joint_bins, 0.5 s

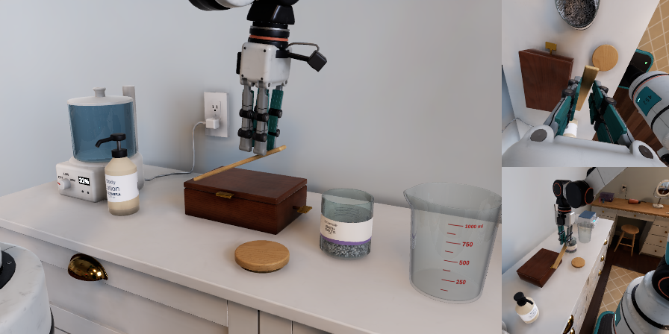R joints 20 16 130 7 93 -110, 507 -121 196, 0 11 -99, -100 0 0, 23. Torso joints 82. Camera -145 -475 353, 84 48 -27, 49 -87 0

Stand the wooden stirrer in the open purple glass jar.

119 125 100 23 95 142 0 128
